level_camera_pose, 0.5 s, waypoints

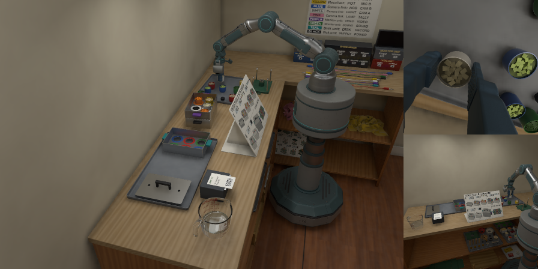R 97 1059 2176, 0 100 0, -21 0 -98, 46. Base. Camera 1116, -2 58 82, 100 3 0
R524765794500600500479500402046 B500500500

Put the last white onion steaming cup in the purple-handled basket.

R516748783500600500457500410041
